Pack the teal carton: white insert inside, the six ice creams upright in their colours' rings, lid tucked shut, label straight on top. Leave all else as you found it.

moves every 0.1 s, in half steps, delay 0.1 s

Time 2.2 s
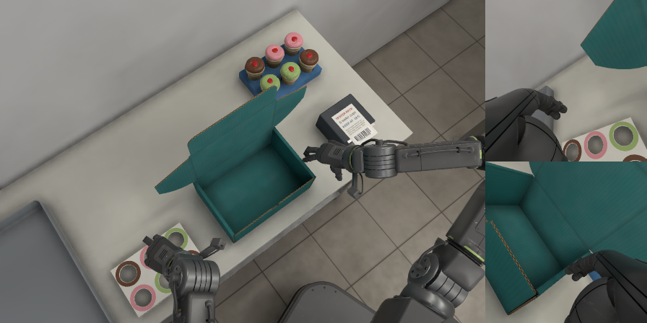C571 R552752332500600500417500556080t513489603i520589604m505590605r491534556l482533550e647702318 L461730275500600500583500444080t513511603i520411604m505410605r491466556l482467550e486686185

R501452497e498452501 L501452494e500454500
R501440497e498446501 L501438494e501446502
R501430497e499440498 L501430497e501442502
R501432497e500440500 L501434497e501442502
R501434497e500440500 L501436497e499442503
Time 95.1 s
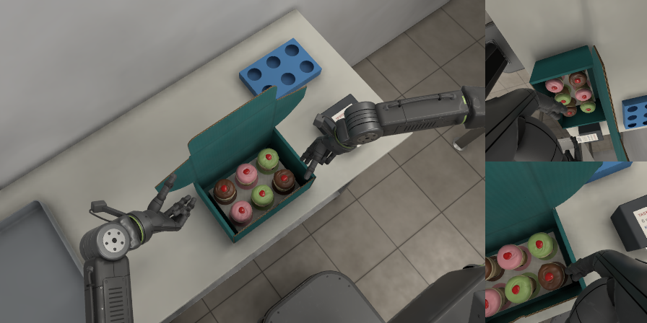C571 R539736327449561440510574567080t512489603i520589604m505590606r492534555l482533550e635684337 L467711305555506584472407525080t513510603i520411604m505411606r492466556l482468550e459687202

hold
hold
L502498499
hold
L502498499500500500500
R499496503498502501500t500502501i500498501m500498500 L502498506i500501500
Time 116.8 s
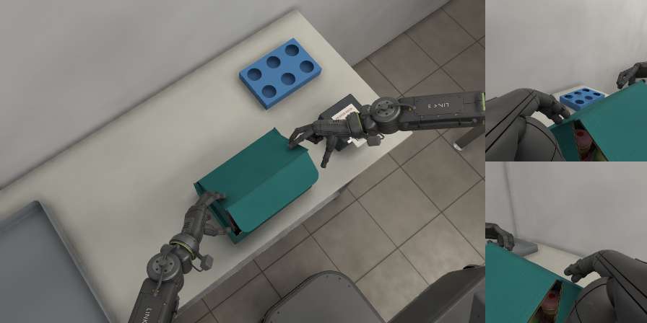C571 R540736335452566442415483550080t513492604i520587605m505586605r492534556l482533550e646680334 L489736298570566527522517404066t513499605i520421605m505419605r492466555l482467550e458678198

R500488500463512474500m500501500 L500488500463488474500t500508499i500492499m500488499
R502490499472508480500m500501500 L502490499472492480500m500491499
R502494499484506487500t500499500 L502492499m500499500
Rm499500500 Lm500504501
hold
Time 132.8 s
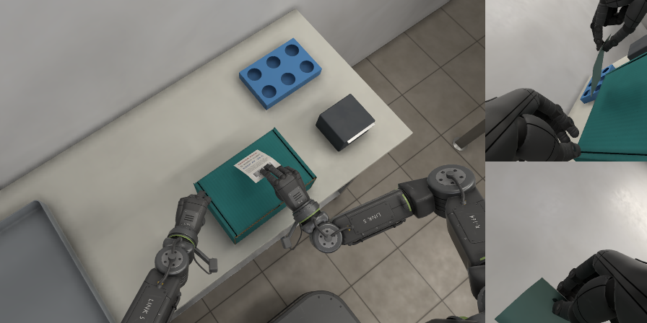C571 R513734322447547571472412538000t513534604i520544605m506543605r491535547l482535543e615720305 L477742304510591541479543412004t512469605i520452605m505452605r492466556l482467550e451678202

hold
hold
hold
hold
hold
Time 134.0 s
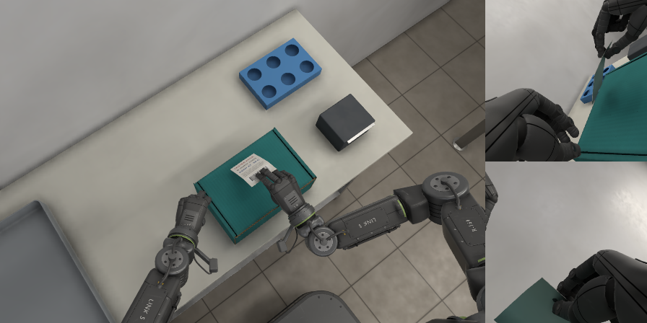C571 R512736321447547571472412538000t513534604i520544605m506543605r491535547l482535543e614723303 L477742304510591541479543412004t512469605i520452605m505452605r492466556l482467550e451678202

R504532495504498495500e508528476 L522504522502502499500
R506536494e509528474 L545510545503506498500
R508536490t502507498r500501500e510530472 L566516569506510498500
R511536491502500499500e512534468 L581520585508512497500
R511536488e512532468 L589522592509514499500
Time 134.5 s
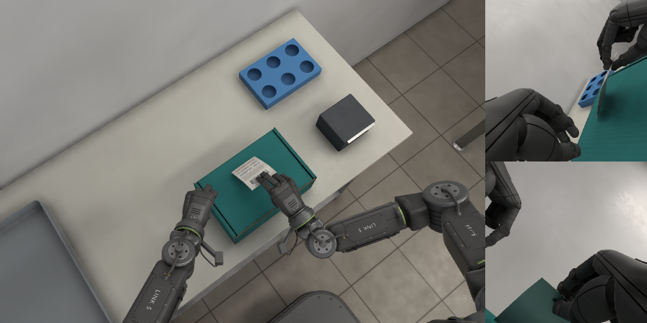C571 R512741320448547571469412536000t513534604i520544605m506543605r491535547l482535543e616728299 L482744310511590542477544413004t512469605i520452605m505452605r492466556l482467550e453681207

R513534487e510530469 L591522593509514499500
R512534485e510526472 L588520588509514499500
R512534485e508522473 L580518579508512497500
R510532486e507522474 L559520559
R508530487e506520477 L537524538
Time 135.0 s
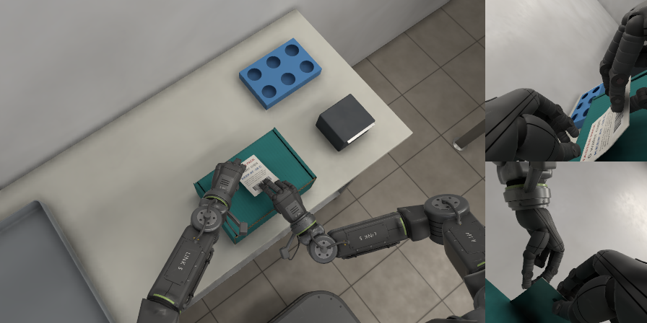C571 R514748318448547571469412535000t513534604i520544605m506543605r491536547l482535543e618734293 L499748328517588545470548418004t512469605i520452605m505452605r492466556l482467550e464691224

R505520489 L519530518
L509530506503500501500
L503528501
Rt501506498i500497499m499496498 L501522497
Rt500502500i500499500m500499500
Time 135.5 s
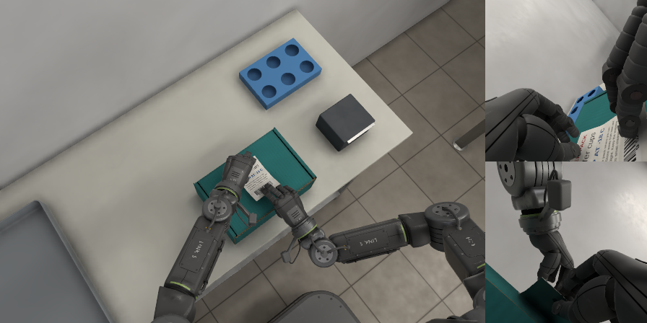C571 R515752316448547571469412535000t513534604i520544605m506543605r491536547l482535543e619736290 L504754333518587546469550419004t512469605i520452605m505452605r492466556l482467550e469698229

Rt500499500i500501500m500501500 L501506497
Rt500499500i499501500m500501500 Lt501503500
R502500499t500498500i500502500m500502500
Rt500497500i500503500m500503500 Lt501505501
Rt500493500i500506500m500507500r500499501l500500501
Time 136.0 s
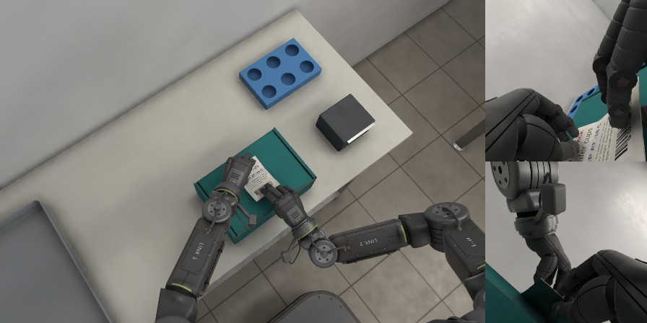C571 R515752316448547571469412535000t513533604i520545605m506545605r491536547l482535543e619736290 L504755333518587547469550419001t513466603i520452605m505452605r492466556l482467550e470700229

Rt500491500i500507500m500508500r500499504l500500502 Lt500506502
Rt499492499r500499503l501498504
Rt499494499r500499505l500499503 Lt500506502
Rr500499504l501498503 Lt500507502
R506498491t498498500m499500500r500499504l501499502
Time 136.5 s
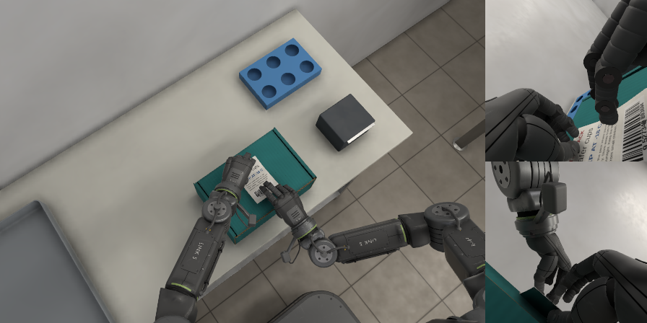C571 R515753317448547571469412535017t514523604i520553605m506553605r491534551l482534547e619736290 L504755333518587547469550419002t513467604i520452605m505452605r492466556l482467550e470700229

R512498485t498500500r500500502l501499502 Lt500508502
R516500477
R522500471t499501500r500500501l500500501e518510481 Lt499508502
R524498467t499502500e523514473 Lt497508502
R525498466e524514472 Lt496508502
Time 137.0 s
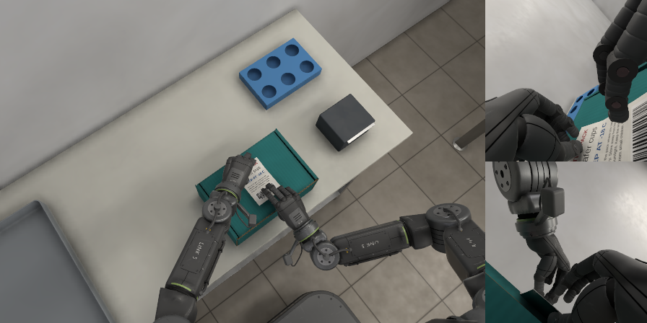C571 R517753314448547571469412535018t512522604i520553605m505553605r492534555l482532549e620737289 L504755333518587547469550419003t516468604i520452605m505452605r492466556l482467550e470699229

R518500476t500503500 Lt495508502
R508500487t501502500
Lt495509501
hold
Lt494509501
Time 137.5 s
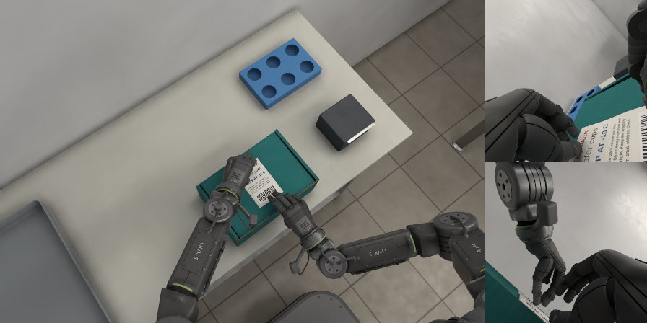C571 R520753310448547571469412535015t512525604i520553605m505553605r492534555l482532550e624738285 L504755333518587547469550419003t515468605i520452605m505452605r492466556l482467550e470700229

Lt494509502
hold
Lt494509502
R499500498
hold
Lt494510501
R499500498
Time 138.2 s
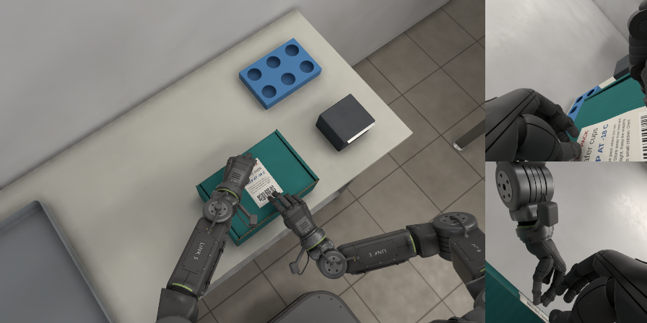C571 R520753310448547571469412535015t512525604i520553605m505553605r492534555l482532550e624738285 L504755333518587547469550419003t513468604i520452605m505452605r492466556l482467550e470699229

Lt494510501
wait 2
R519482511 L499496498
R544464526t500499500i500502500m500502500 L501488494t495510502
R566448537 L519484475500502500500
R583442541t500497500i500503500m500503500 L539486454
R596444539t500493500i500507500m500507500e591430531 L545492445500504500500t500504500
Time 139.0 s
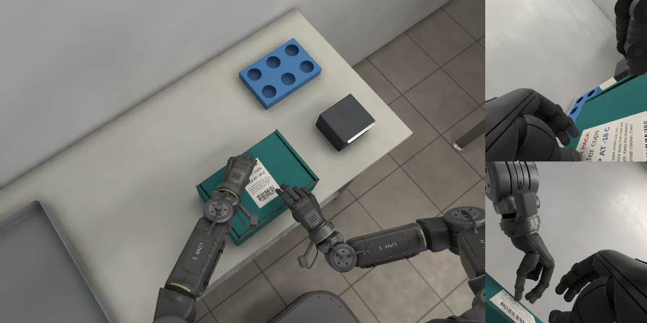C571 R527748314448547571469412536018t512524604i520555605m505555605r492534555l482532550e629735287 L506754332518587547468550419011t508476606i520452605m505452605r492466556l482467550e469698228

R607448534t500497500i500503500m500503500e597420526 L538498453t503498500
R612454531t500493500i500507500m500506500e599410522 L522506468t504493499
R612458531t500497500i500502500m500502500 L513512484t504492499
R602462526t500492500i500507500m500507500 L504514492
R584468521t500489500i500510500m500510500 L501510497
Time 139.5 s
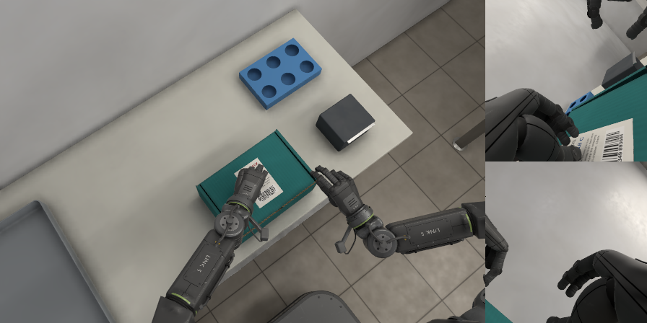C571 R548738321448547571469412535032t512517604i520562605m505562605r492534555l482532550e649719292 L511754325519587546467550420006t511471605i520452605m505452605r492466556l482467550e466699224

R556480511
R528488505
Rm500502500 L498492497
R502498499 L501484494t501500500
L513482477
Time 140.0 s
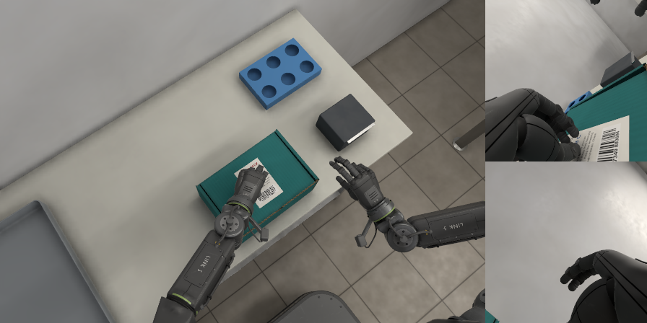C571 R557735324448547571469412535052t512507604i520572605m505571605r492534555l482532550e658708292 L511755325519587546467550420004t512469605i520452605m505452605r492466556l482467550e466700224

L528486459e486488486
L534496450e486494483
L530502455e491502487
L519510471
L510512483
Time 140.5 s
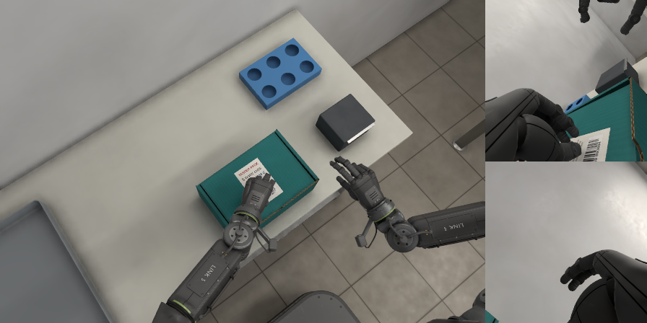C571 R557735324448547571469412535053t512506604i520572605m505572605r492534555l482532550e658708292 L516753318519587546467550420004t513469605i520452605m505452605r492466556l482467550e463698221

L503512493
L501508497
L501504497
hold
hold
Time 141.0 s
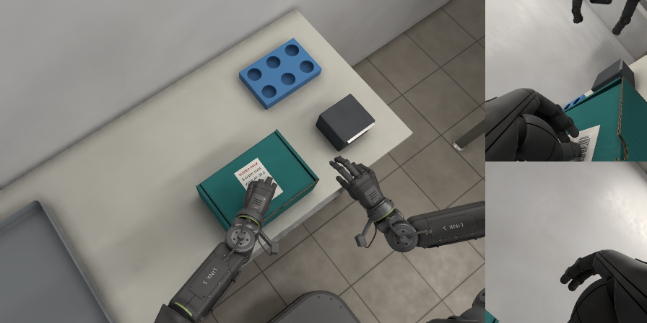C571 R557735324448547571469412535053t512506604i520572605m505572605r492534555l482532550e658708292 L517755317519587546467550420004t513469605i520452605m505452605r492466556l482467550e464700221

hold
L498484494t500506500i500494500m500494500
L495468489t500512500i500489500m500489500
L484456470t500516500i500484500m500484500
L472454444t500518500i500483500m500483500
L460454419t500514500i500486500m500486500
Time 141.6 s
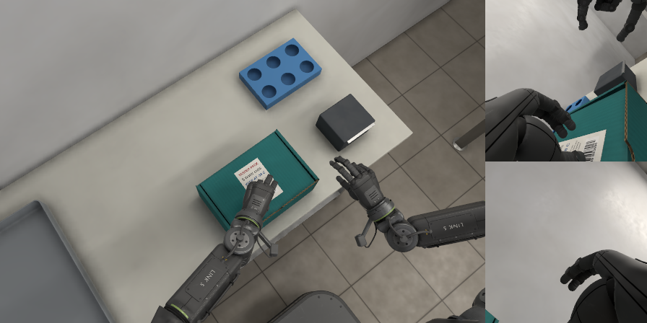C571 R557735324448547571469412535053t512506604i520572605m505572605r492534555l482532550e658708292 L516751315519587546467550420030t513482605i520439605m505439605r492466556l482467550e462697220

L450454401
L446454391
L445452390
L444454388
L445454390
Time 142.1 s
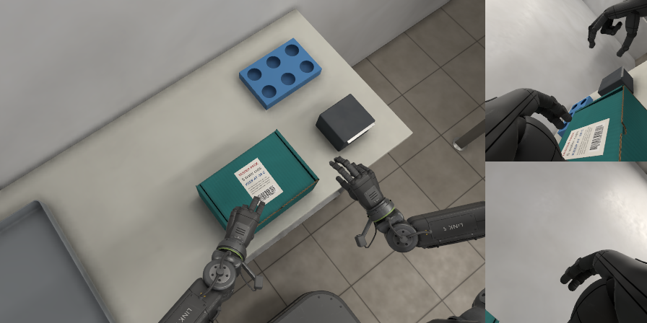C571 R557735324448547571469412535053t512506604i520572605m505572605r492534555l482532550e658708292 L506742296519586547467550420052t513493605i520428605m505428605r492466556l482467550e452689202

L450458401
L460466416
L475476445
L487488470
hold
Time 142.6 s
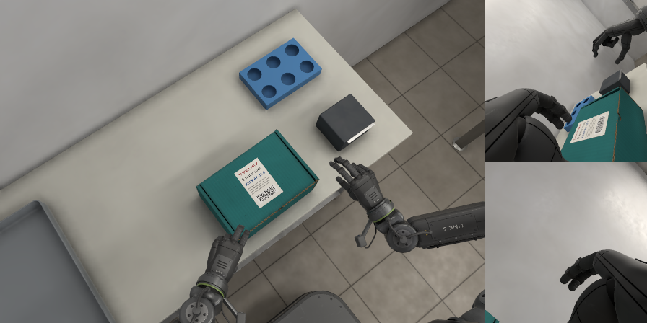C571 R557735323448547571469412535053t512506604i520572605m505572605r492534555l482532550e658708292 L497735279519586547467550420052t513493605i520428605m505428605r492466556l482467550e448681181

hold
hold
hold
hold
hold
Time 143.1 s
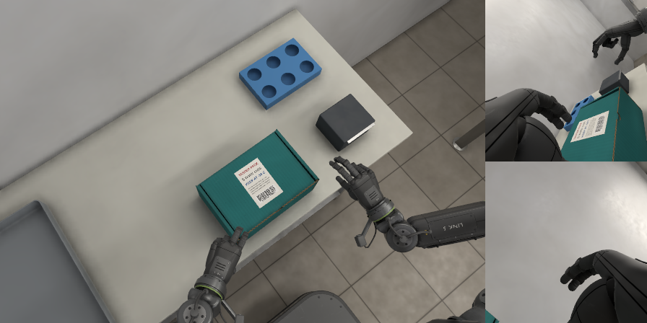C571 R557735324448547571469412535053t512506604i520572605m505572605r492534555l482532550e658708292 L497735279519587546467550420052t513493605i520428605m505428605r492466556l482467550e447680180

hold
hold
hold
L501498497
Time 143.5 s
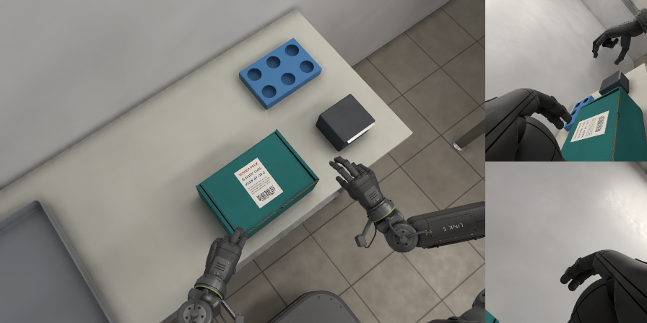C571 R557735324448547571469412535053t512506604i520572605m505572605r492534555l482532550e658708292 L497735279519587546467550420052t513493605i520428605m505428605r492466556l482467550e447680180

done
